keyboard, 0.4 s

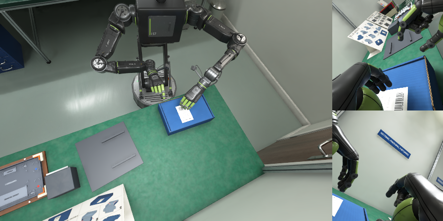R 63 787 416, 30 53 -79, 10 -84 -53, 29, tips 15 16 124, 16 78 125, 6 43 74, -10 40 66, -21 39 60. L 198 809 396, -19 96 -19, 67 26 69, 52, tips 18 -7 125, 21 -74 126, 4 -74 126, -13 -75 122, -28 -75 110. Base. Camera 1740, 10 92 39, 99 -10 0

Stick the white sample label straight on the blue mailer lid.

R> a8 r4 w1 z4 L> d55 r25 w55 thumb -1 -9 0 index 0 -3 0 middle 0 -4 -1 ring 0 -2 0 little 0 -4 0
